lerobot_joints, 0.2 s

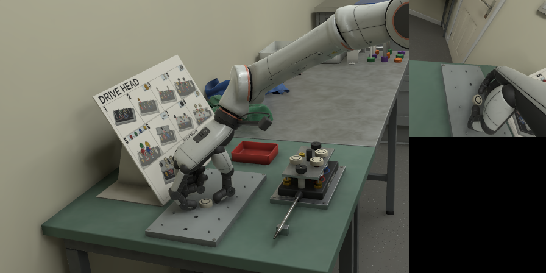R joints 34 24 95 27 59 -102, 634 -230 12, 0 -1 -100, 89 46 0, 21, tips 24 36 154, 24 96 156, 9 62 105, -14 57 94, -30 56 85. Torso joints 357. Base. Camera 444 875 599, 15 -93 -35, -99 -12 -9
{"j1.pos": 33.5, "j2.pos": 23.7, "j3.pos": 94.7, "j4.pos": 27.1, "j5.pos": 58.5, "j6.pos": -101.9, "grip.pos": 16, "thumb_x.pos": 23.8, "thumb_y.pos": 36.4, "thumb_z.pos": 154.4, "index_x.pos": 24.2, "index_y.pos": 96.2, "index_z.pos": 156.0, "middle_x.pos": 8.6, "middle_y.pos": 61.7, "middle_z.pos": 105.3, "ring_x.pos": -14.3, "ring_y.pos": 57.4, "ring_z.pos": 94.1, "little_x.pos": -30.4, "little_y.pos": 55.6, "little_z.pos": 84.8, "t1.pos": 357.2, "forward.pos": 0.0, "left.pos": 0.0, "turn_left.pos": 0.0}

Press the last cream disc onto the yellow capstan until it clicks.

{"j1.pos": 33.5, "j2.pos": 23.8, "j3.pos": 94.7, "j4.pos": 27.1, "j5.pos": 58.4, "j6.pos": -101.8, "grip.pos": 11, "thumb_x.pos": 23.8, "thumb_y.pos": 41.4, "thumb_z.pos": 154.4, "index_x.pos": 24.2, "index_y.pos": 92.2, "index_z.pos": 156.0, "middle_x.pos": 8.3, "middle_y.pos": 61.7, "middle_z.pos": 104.7, "ring_x.pos": -14.5, "ring_y.pos": 57.2, "ring_z.pos": 93.8, "little_x.pos": -30.0, "little_y.pos": 55.8, "little_z.pos": 84.9, "t1.pos": 357.1, "forward.pos": -0.2, "left.pos": 0.0, "turn_left.pos": 0.0}
